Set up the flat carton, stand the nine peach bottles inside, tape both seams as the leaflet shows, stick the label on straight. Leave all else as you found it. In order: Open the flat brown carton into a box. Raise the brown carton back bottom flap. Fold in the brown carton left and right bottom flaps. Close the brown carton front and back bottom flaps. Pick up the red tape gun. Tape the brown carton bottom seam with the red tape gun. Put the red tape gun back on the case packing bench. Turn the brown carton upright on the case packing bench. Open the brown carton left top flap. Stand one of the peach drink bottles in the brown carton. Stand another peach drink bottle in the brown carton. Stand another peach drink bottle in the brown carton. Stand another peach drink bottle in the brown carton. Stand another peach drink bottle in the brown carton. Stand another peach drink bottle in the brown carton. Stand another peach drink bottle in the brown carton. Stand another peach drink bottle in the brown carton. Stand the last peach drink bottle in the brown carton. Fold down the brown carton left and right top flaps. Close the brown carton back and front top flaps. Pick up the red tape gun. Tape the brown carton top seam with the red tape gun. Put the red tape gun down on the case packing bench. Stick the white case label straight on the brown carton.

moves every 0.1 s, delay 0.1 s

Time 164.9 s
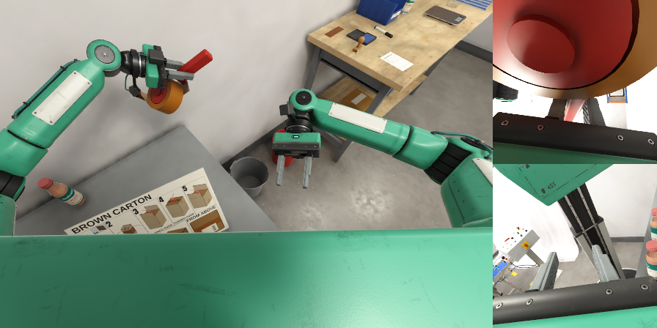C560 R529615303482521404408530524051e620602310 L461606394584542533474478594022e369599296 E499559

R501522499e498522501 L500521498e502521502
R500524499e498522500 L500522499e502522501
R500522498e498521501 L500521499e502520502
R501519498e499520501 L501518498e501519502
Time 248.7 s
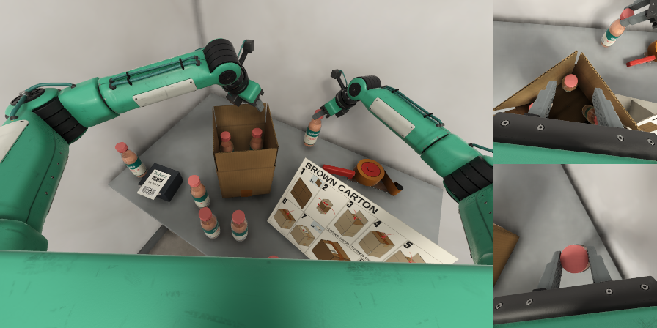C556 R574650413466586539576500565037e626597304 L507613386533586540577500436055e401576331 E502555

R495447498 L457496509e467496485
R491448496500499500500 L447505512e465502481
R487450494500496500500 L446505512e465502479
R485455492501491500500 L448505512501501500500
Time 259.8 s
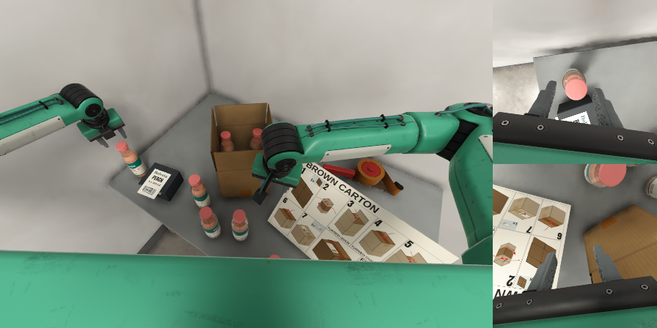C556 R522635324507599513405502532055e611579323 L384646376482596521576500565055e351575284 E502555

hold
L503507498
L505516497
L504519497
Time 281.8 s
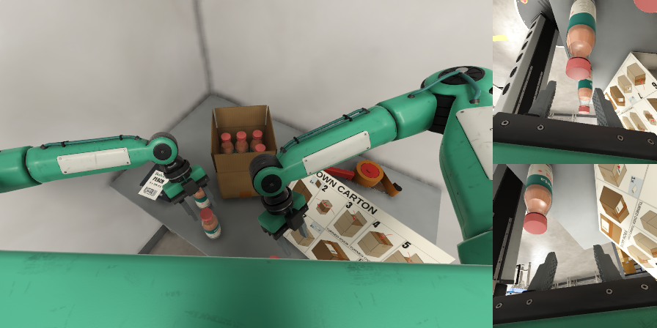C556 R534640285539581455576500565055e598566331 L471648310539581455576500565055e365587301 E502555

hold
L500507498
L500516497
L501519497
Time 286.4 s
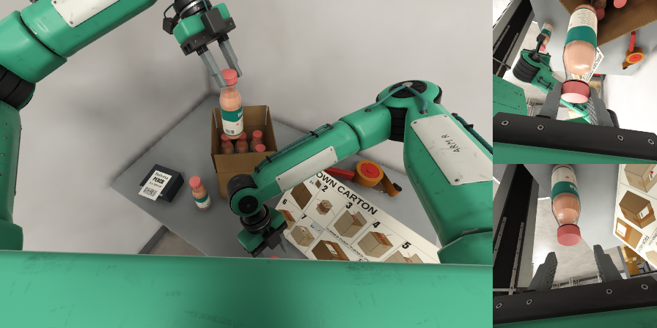C556 R521648277539581456576499565055e583574333 L495572358544581461566500575037e394553330 E502555

R501500498500500501500 L514528518
L506542501
R500499498 L501544491500499500500
L499540489e493519496
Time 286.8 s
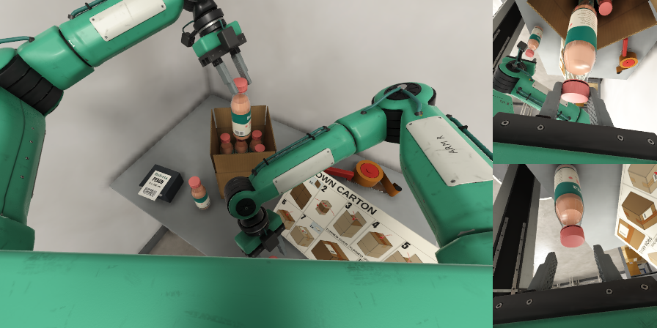C556 R521648276538581456576500565055e581575333 L499586364544581461565500576037e400559333 E502555

R500499499 L500541489e494518496
L501541490
L501526493
L500507497
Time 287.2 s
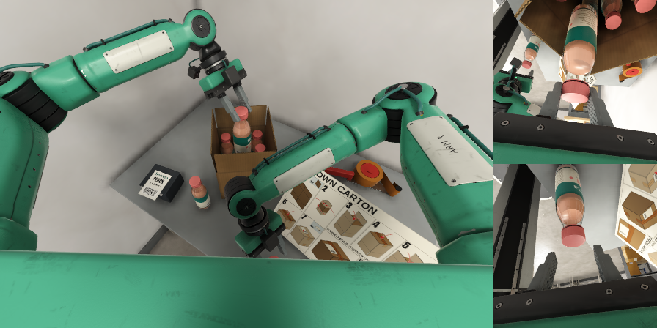C556 R521648277538581456576500565055e582575333 L499604360545581461565500576037e397568331 E502555

hold
hold
L501498499
L501502498
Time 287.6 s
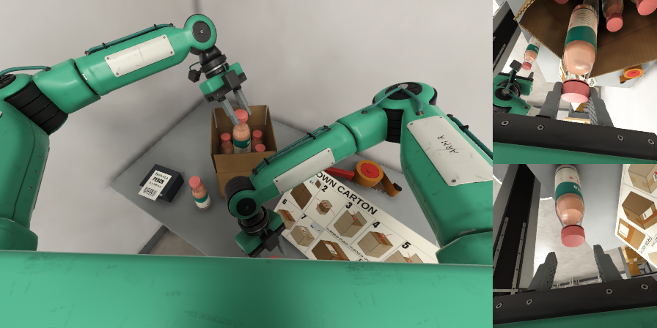C556 R521648277538581456576500565055e582575334 L499605360544581461565500576037e397569331 E502555

L500521493
L499541487
L499550489500499500500
L500550495e502523496
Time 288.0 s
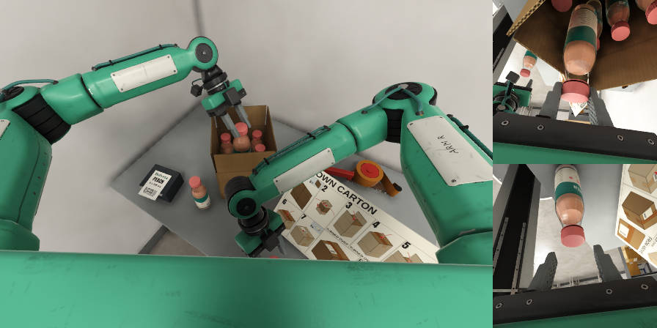C556 R521648277538581456576500565055e581575334 L499618357545581462565500576037e396574329 E502555

L501551498500500500500e505522497
L502551499e507523497
L501550498e508524496
L500546495e508523496
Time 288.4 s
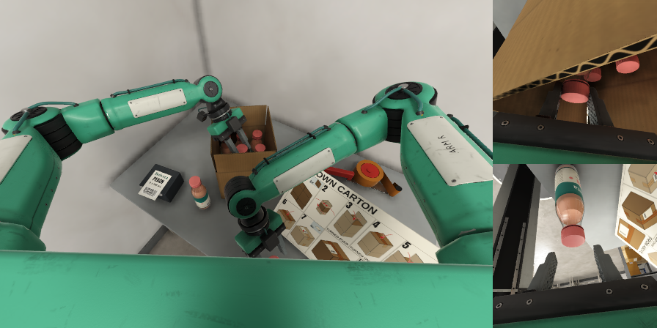C556 R521648277538581456576500565055e582575333 L499641356545581462565500576037e396584327 E502555

L500534492e505518496
L501522491e502513496
L500512493e501508497
L500507495e501504499
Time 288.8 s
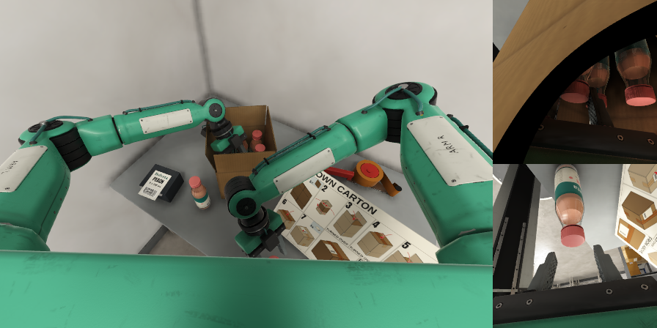C556 R521648277538581456576500565055e581575333 L499655354544581462565501576037e398592325 E502555

Le500503499
hold
hold
hold
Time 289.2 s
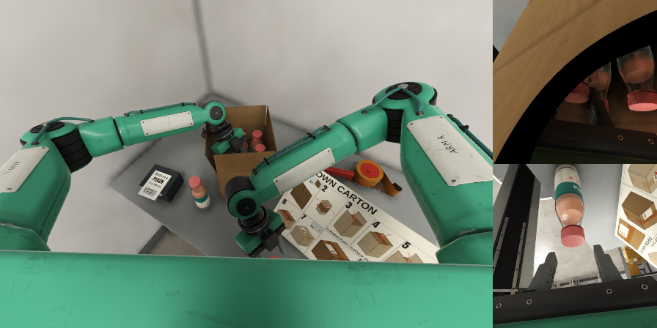C556 R521648277538581456576500565055e581575333 L499657353544581462565501576037e398593325 E502555

L500500498500500499510
L500500498500500499509
hold
hold
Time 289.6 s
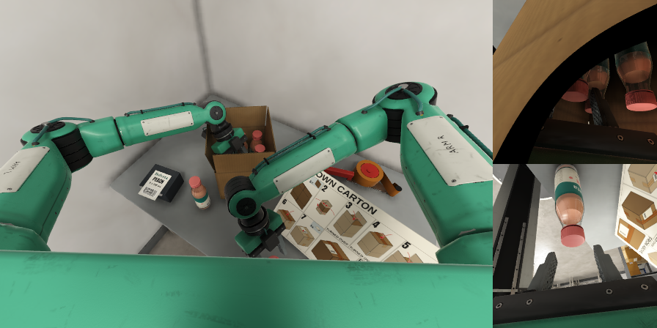C556 R521648277538581456576500565055e581575334 L499657354544581462565501576045e399593325 E502555

R501504498 L499493497
R502512495 L499482499
R502518494 L499465503
R502519495 L499453508
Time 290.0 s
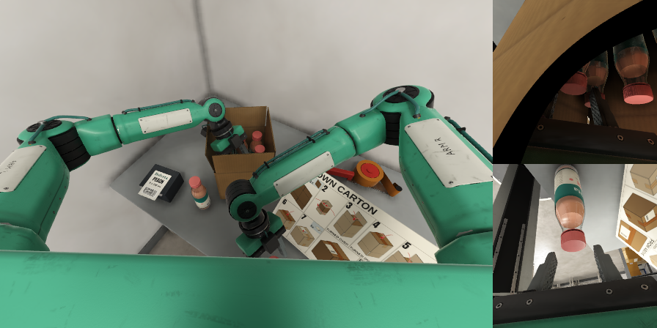C556 R521652276538581455576500565055e581577333 L499652354544581462565500576046e398592325 E502555

R501516498 L499448509e499475508
R500511500 L499447507
R501507500 L500459503
L500480500
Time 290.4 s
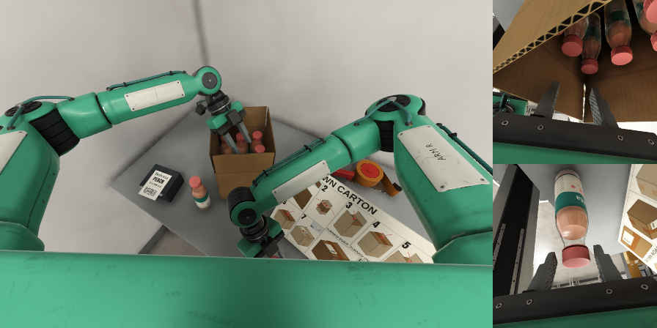C556 R522658275538581455576500565055e581582332 L499630358545581462565500576046e396582328 E502555

R500500499
hold
R500499499
L501499499
R501499499500500500460
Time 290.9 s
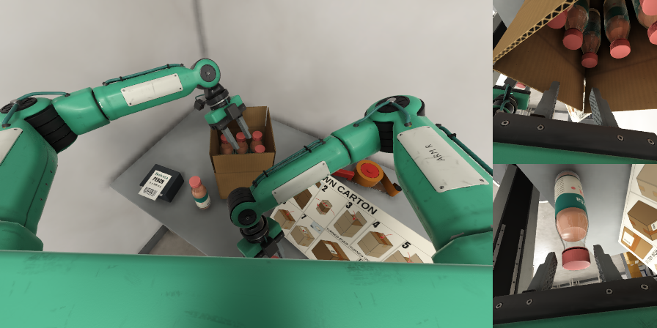C556 R522659275538581456576500565055e581582332 L499628358545581462565500576046e396580328 E502555

R501499499500500500460
R500500499500500500460
hold
hold
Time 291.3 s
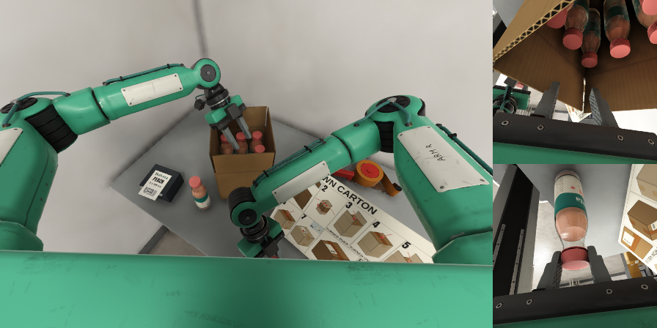C556 R522659275538581455576500565037e581582332 L499628358545581462565500576046e396580328 E502555

hold
R501489499 L500477500500500500509
R501477499 L500456501
R501463498 L500451503
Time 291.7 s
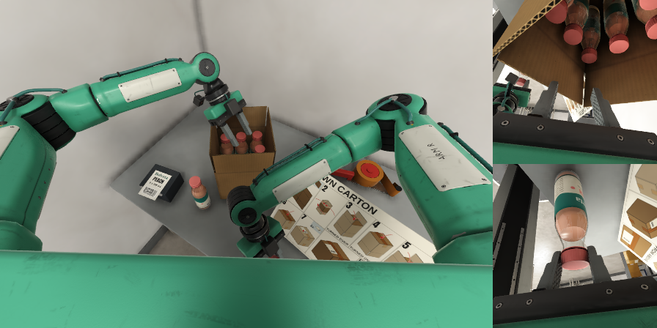C556 R522655275538581455576500565037e581581332 L499621358545581462565500576055e396578328 E502555

R500452499 L497460501501501500500e500478504
R499449501e505466505 L482478492506504502500
R499449503 L465496481511508504500
R497451507 L457503475512511504500
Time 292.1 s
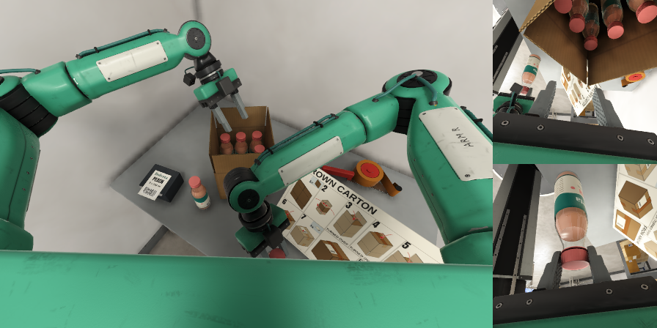C556 R521635276538581456576500565037e582569334 L493608357541584465568497573055e392568329 E502555

R496453513500502500500 L457504475512511505500
R495455519500509500500 L458505476512511506500
R495457524500515500500 L459507477511512506500
R494459526500517500500 L462515478510512507500
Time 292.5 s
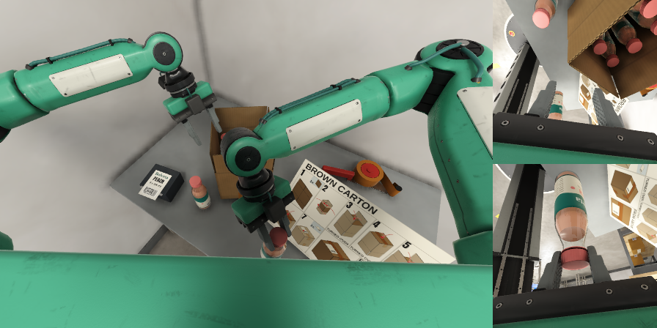C556 R520615283534581452581500558037e588556334 L474610347530592476580490559055e378566319 E502555

R493460526500518500500 L466524480510512507500
R493460526500518500500 L474534486510512507500e486505485
R493460526500517500500 L482541492510512507500e494508492
R493460527500517500500 L491545496509512508500e502514500
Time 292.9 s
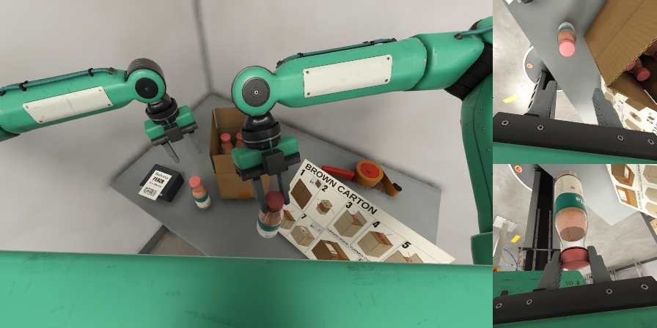C556 R516597295520581445594500534037e597546331 L460623340517598486590490542055e367567309 E502555

R493460528500518500500 L496547499509512508500e509515506
R493461528500518500500 L499547501509513508500
R492463529500517500500e505482494 L499543501508512508500
R489469534500517500500e501484496 L500526500505507505500
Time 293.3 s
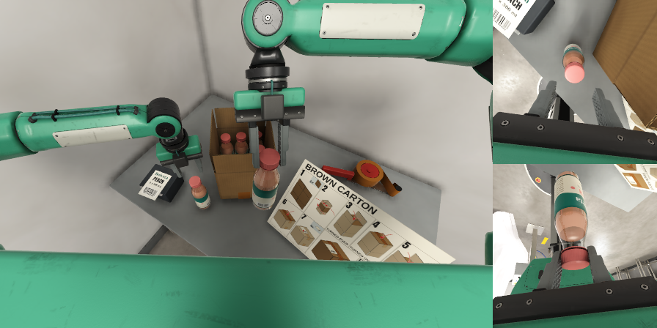C556 R512580308504581441600500507037e602537327 L458644340503600497597498522055e369573310 E502555

R487476538500517500500e496490499 L500508499502502502500
R485485541500518500500e492496502
R484491544500518500500e489499504
R484496546500518500500e487500505
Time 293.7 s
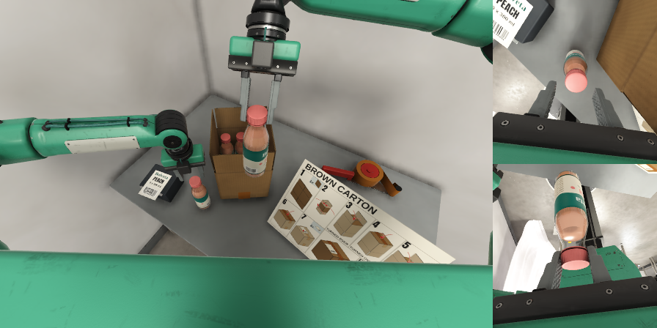C556 R506571326489581442598500480037e601532327 L458648340500600500598500518055e371576312 E502555

R484498545501518500500e486500505
R484498545501518500500e484502506
R483498545500517500500e480503507
R483499545500517501500e479503507
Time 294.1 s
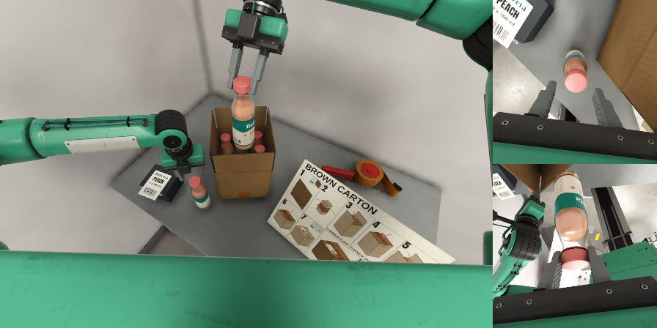C556 R499570347474581447589499455037e595532328 L457648340500600500598500518055e371576311 E502555

R483500544501517501500e478503507
R484507542501513500500e474508508
R485518535500508500500e470514510
R487533520e477520509
